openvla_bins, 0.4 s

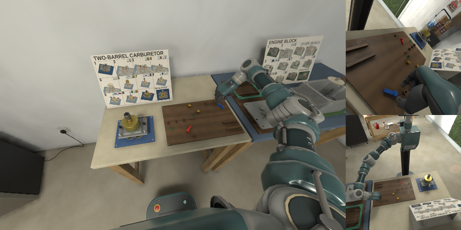R 291 -86 706, -3 54 84, -92 32 -24, 13, tips 15 27 124, 15 68 126, 6 43 74, -10 41 66, -21 39 60. Base. Head -10 52. Camera 547, 0 -61 -79

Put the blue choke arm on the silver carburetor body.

129 138 140 128 128 128 37 128 128 128 128 128 128 128 128 128 128 128 128 128 128 128 128 128 128 128 128
